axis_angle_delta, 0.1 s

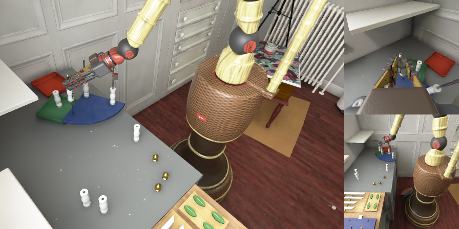R 644 -404 985, 71 -45 -54, -54 -84 -1, 22. Base. Camera 994 368 1628, -59 -41 -70, -67 73 14

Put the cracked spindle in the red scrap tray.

position: -0.9 -5.5 -1.8; rotation: -0.04 0.04 -1.00 4.0; gripper: 0.0
base: 0.0 0.0 0.0
